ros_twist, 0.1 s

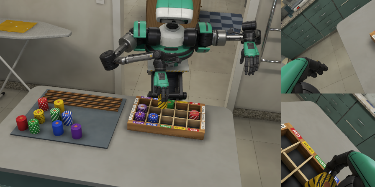R 550 -73 163, 0 0 -100, 99 10 0, 45, tips 15 15 124, 24 76 125, 6 76 126, -10 43 56, -22 42 51. L 443 363 292, 0 0 -100, -100 0 0, 96, tips 15 12 123, 21 -106 124, 4 -106 125, -13 -107 122, -28 -104 102. Base. Camera 1873 -212 1057, -83 1 -55, 0 100 2

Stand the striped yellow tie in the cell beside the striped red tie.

right_twist: {linear: {x: 0.024, y: 0.226, z: -0.003}, angular: {x: 0.00, y: 0.00, z: 0.00}}
right_gripper: {position: 0.031}
right_thumb: {thumb_x: 0.000, thumb_y: 0.000, thumb_z: 0.000}
right_index: {index_x: 0.000, index_y: 0.000, index_z: 0.000}
right_middle: {middle_x: 0.000, middle_y: 0.000, middle_z: 0.000}
right_ring: {ring_x: 0.000, ring_y: 0.000, ring_z: 0.000}
right_little: {little_x: 0.000, little_y: 0.000, little_z: 0.000}
left_twist: {linear: {x: 0.000, y: 0.000, z: 0.000}, angular: {x: 0.00, y: 0.00, z: 0.00}}
left_gripper: {position: 0.096}
left_thumb: {thumb_x: 0.000, thumb_y: 0.000, thumb_z: 0.000}
left_index: {index_x: 0.000, index_y: 0.000, index_z: 0.000}
left_middle: {middle_x: 0.000, middle_y: 0.000, middle_z: 0.000}
left_ring: {ring_x: 0.000, ring_y: 0.000, ring_z: 0.000}
left_little: {little_x: 0.000, little_y: 0.000, little_z: 0.000}
cmd_vel: {linear: {x: 0.000, y: 0.000}, angular: {z: 0.00}}
